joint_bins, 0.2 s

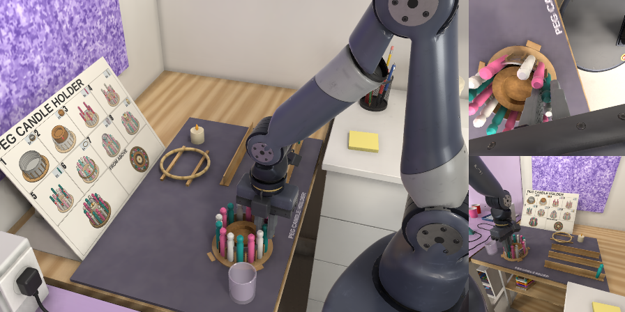R joints -21 23 118 0 38 89, 342 107 876, 0 0 -100, -93 -36 0, 13. Torso joints 480. Base. Camera -78 623 1567, 56 -57 -60, -72 -70 -1

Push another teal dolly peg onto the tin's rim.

128 128 128 128 128 128 23 128 128 128 128
